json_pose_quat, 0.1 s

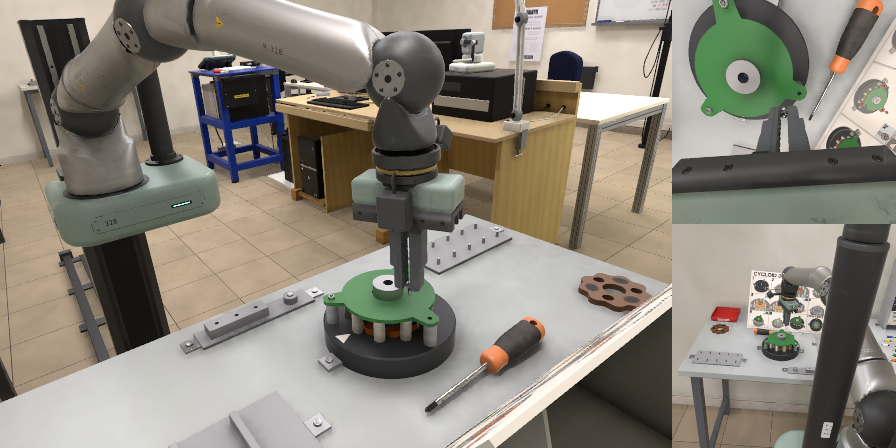R 730 200 119, 4 1 -100, 91 42 4, 8. Base. Camera 1055 -118 389, -76 51 -40, 58 81 -6
{"arm": {"position": [0.730, 0.200, 0.119], "rotation": [0.012, 0.538, 0.843, 0.013], "gripper": 0.008}, "base": [0.000, 0.000, 0.000]}

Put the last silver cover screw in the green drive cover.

{"arm": {"position": [0.747, 0.214, 0.106], "rotation": [0.017, 0.435, 0.900, 0.014], "gripper": 0.000}}
